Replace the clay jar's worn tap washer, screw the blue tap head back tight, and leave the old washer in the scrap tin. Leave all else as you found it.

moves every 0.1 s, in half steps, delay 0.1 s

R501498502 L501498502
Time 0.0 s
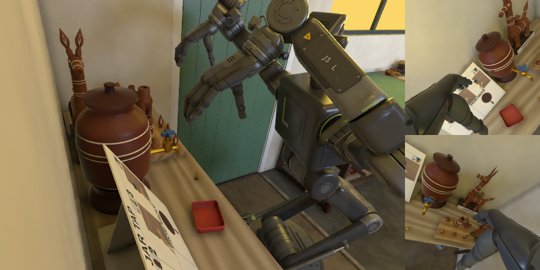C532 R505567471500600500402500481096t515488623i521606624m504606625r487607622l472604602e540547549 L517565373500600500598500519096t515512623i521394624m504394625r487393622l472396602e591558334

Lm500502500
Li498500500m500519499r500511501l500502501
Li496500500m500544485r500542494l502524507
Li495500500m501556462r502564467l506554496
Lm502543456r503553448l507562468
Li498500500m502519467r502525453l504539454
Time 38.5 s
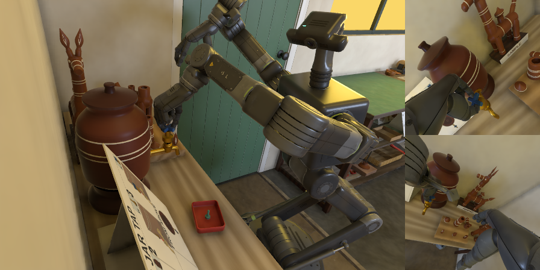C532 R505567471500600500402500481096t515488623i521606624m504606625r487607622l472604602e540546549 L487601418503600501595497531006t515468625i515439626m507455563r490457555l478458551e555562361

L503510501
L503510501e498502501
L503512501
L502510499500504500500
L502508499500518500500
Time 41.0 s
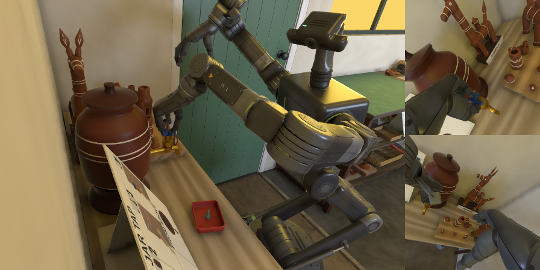C532 R505567471500600500402500481096t515488623i521606624m504606625r487607622l472604602e540546549 L487604419504600499600496493006t517468625i515439625m507455563r490457555l478458551e557567354

L502500499501536502500
L502498499500522500500
hold
Lt497486496
hold
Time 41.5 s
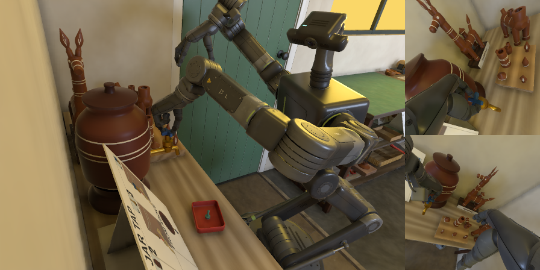C532 R505567471500600500402500481096t515488623i521606624m504606625r487607622l472604602e540546549 L487604419504600498597496476006t517468625i515439625m507455563r490457555l478458551e558570353

L502500496t498487496i502512496
Lt500494499i501505499
Lt501500500i500499500
Lt501501500
Lt500502500i499498500
L502500499t500503500
Lt500504500i500496500
Lt499510499i500490499m500502503r500502504l500502504
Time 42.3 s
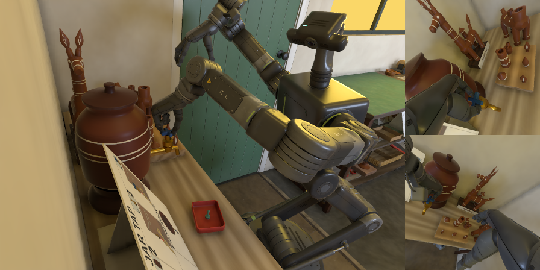C532 R505567471500600500402500481096t515488623i521606624m504606625r487607622l472604602e540546549 L487604418504600498597496476011t517472625i515436626m507455563r490457555l478458551e558570352

Lt498512499i500484499m500503505l500501503
Lt498509500i500489500m499501509r500502507l501502506
Lt499504500i500495500l500500503
Lm500499506r500500503l500500503
Li500501500r500500502l500500502
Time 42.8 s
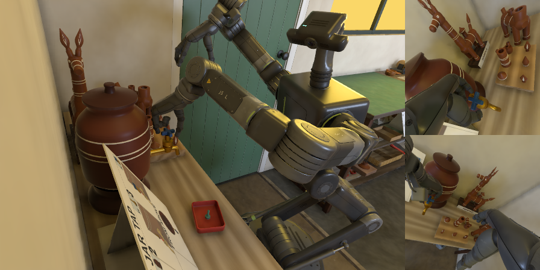C532 R505567471500600500402500481096t515488623i521606624m504606625r487607622l472604602e540546549 L487605418504600498597496476028t516483624i515423625m506457572r490459563l478460557e558570352

L507498500502492503500m500500502r500500502
L514498501504482507500r500500502
L523498512504472507500r500500502l501500501
L529496529503468505500e497474518
L538496536501468502500r500501501
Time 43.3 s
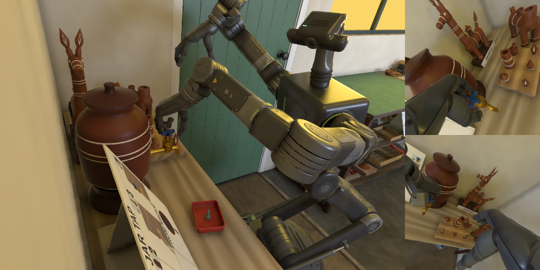C532 R505567471500600500402500481096t515488623i521606624m504606625r487607622l472604602e540546549 L490604421500600501600500492028t515483624i515423625m506457574r490459565l479460559e558568353

L546498526500470500500i500501500l500501501
L547498505499470498500i500503500
L544500483499470498500
L526498466499470498500i500505500
L506500455500468500500i500505500
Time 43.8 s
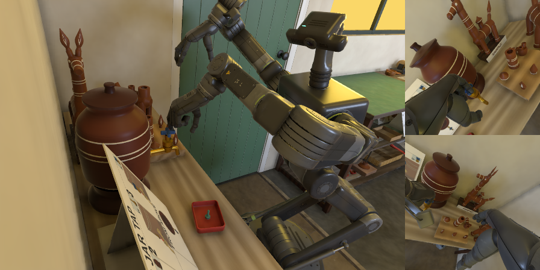C532 R505567472500600500402500481096t515488623i521606624m504606625r487607622l472604602e540546549 L499604422500600501599500517028t515483624i516423625m506457574r490460566l478461560e559563354

L482500457500476500500i499503500
L464500468500486500500i499500500
L457500486i499498500
L456500508i499496500
L466500529i499495500e475496536
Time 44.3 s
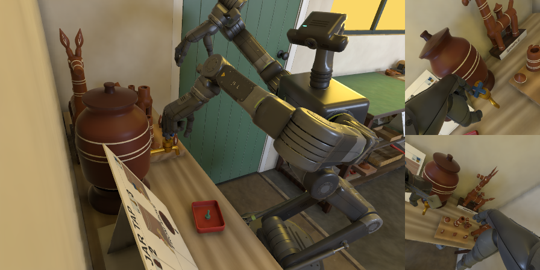C532 R505567471500600500402500481096t515488623i521606624m504606625r487607622l472604602e540546549 L492605415500600501596500529026t515483624i515427625m506457574r490460566l478461560e558564355

L480498545e475490540
L501496548i500497500
L520496546i500498500
L539498530i501500500
L549498512
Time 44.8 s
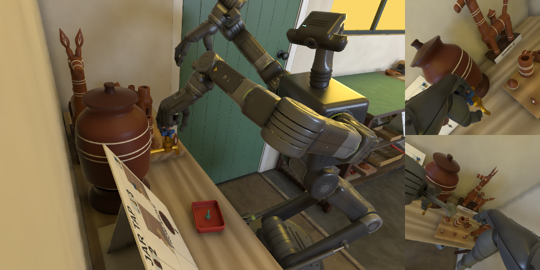C532 R505567471500600500402500481096t515488623i521606624m504606625r487607622l472604602e540546549 L492605425500600501596500529029t515483624i514420625m506457574r490460566l478461560e554562362

L548498490i501504500
L541498471i501505500
L522498454i500506500
L502500445i499504500e523508465
L478500452i499502500e514506477
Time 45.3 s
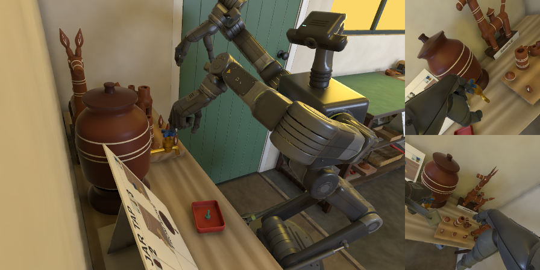C532 R505567471500600500402500481096t515488623i521606624m504606625r487607622l472604602e540546549 L499605420500600501596500528026t515483624i516426625m506457574r490460566l478461560e559563355

L462500464
L453500488i499498500
L455502511i499496500
L466500532
L483496545i499496500
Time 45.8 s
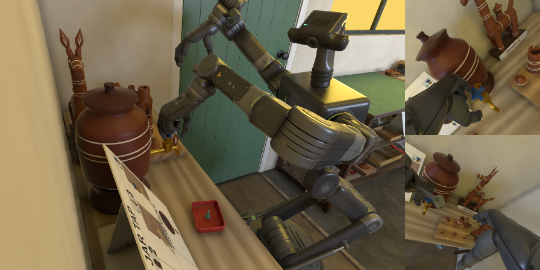C532 R505567471500600500402501481096t515488623i521606624m504606625r487607622l472604602e540546549 L490605417500600501596499528027t515483624i515425625m506457574r490460566l478461560e556564357

L505496548i500497500
L526496543
L541498527e504488502
L552498509
L547498486i501504500
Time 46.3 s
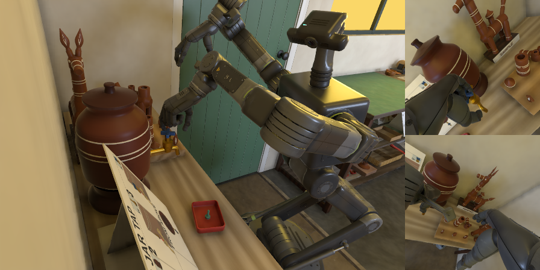C532 R505567471500600500402500481096t515488623i521606624m504606625r487607622l472604602e540546549 L495605426500600501596500528030t515483624i514419625m506457574r490460566l478461560e555562361

L538498466i501505500
L516500453499492498500i500506500
L496500451499480498500i499504500
L473500463499470498500
L457500479500468500500
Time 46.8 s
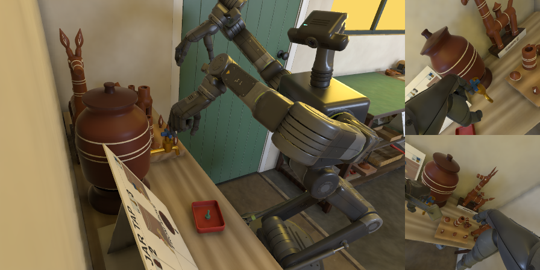C532 R505567471500600500402500481096t515488623i521606624m504606625r487607622l472604602e540546549 L497605417500600500593500538025t515483624i516428625m506457574r490460566l478461560e558562356

L450500502500468500500i499497500
L453500523500468500500i499496500e467488562
L467498527500468500500i499496500
L482496517500468500500i500496500
L494496501498470501500
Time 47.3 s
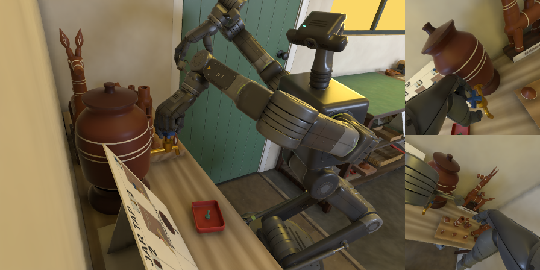C532 R505567471500600500402500481096t515488623i521606624m504606625r487607622l472604602e540546549 L488606420501600501579499561028t515483624i514423625m506457574r490460566l478461560e551561368

L498496489498470501500
L502498487500478500500i500501500
hold
hold
L502498499
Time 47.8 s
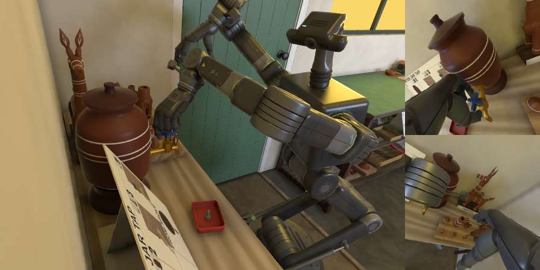C532 R505567471500600500402500481096t515488623i521606624m504606625r487607622l472604602e540546549 L487606418501600501569499572028t515483624i515423625m506457574r490460566l478461560e550560371

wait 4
L503498498
hold
hold
hold
L503498501498472501500t499496500i500504500e494486529
L501496502498450501500t499495500i500505500e492472553
L501494502499460503500i500505500
L501496502498488501500t500496500i500505500
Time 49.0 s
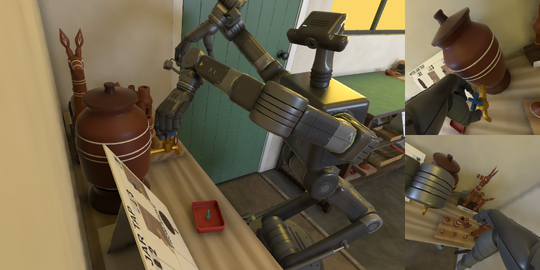C532 R505567471500600500402500481096t515488623i521606624m504606625r487607622l472604602e540546549 L487605419500600500554500584022t515479624i515427625m506457574r490460566l478461560e549557377

L503498498500506500500t500496500i500505500
L502498496500510500500t500496500i500505500
L502498496500510500500t500496500i500505500
L502498499500510500500t500496500i500505500
L503498501500512500500t500496500i500505500
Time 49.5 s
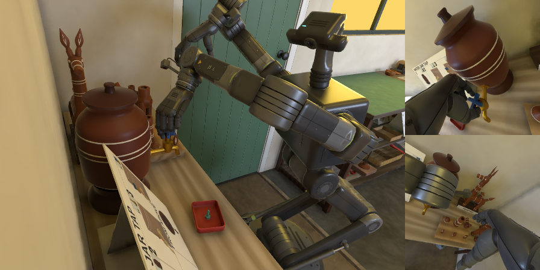C532 R505567471500600500402500481096t515488623i521606624m504606625r487607622l472604602e540546549 L487605418500600500556500583014t515474624i515433626m506457574r490460566l478461560e549557376

L502498499500514500500t500495500i500505500
L503498498500516500500t500495500i500506500
L503498498500518500500t500500499i501506500
L502498499500528500500t500492498i501508498
L502500499500538500500t502478492i504520491m500500497r500499498l501499498
